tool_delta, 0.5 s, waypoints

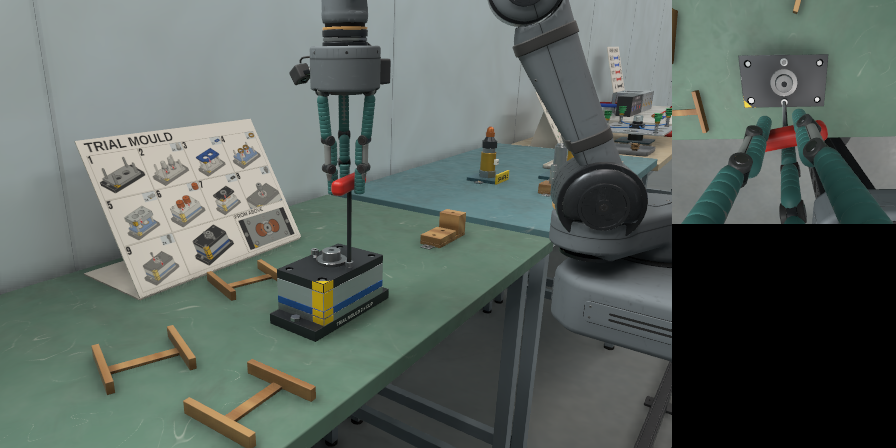R 14 189 811, 1 100 1, -5 -1 100, 29. Base. Camera 411, 0 30 95, 100 1 0

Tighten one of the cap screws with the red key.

R501496479500500509491 B500501500
